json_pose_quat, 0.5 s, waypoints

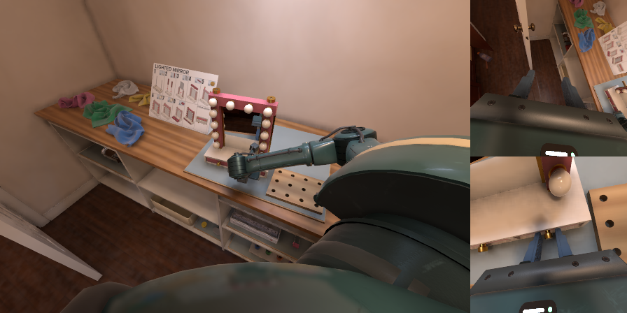R 468 -377 38, 34 -52 -78, -82 -58 2, 27. L 460 272 486, 70 6 -71, 9 -100 0, 54. Base. Head -35 44. Camera 97 -47 605, 59 -41 -70, -57 -82 0
{"right": {"position": [0.468, -0.377, 0.038], "rotation": [0.161, 0.839, -0.432, 0.288], "gripper": 0.027}, "left": {"position": [0.460, 0.272, 0.486], "rotation": [0.017, -0.923, -0.043, -0.381], "gripper": 0.054}, "base": [0.000, 0.000, 0.000], "head": [-0.611, 0.769]}

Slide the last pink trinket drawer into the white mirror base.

{"right": {"position": [0.457, -0.363, 0.060], "rotation": [0.162, 0.839, -0.431, 0.289], "gripper": 0.030}}
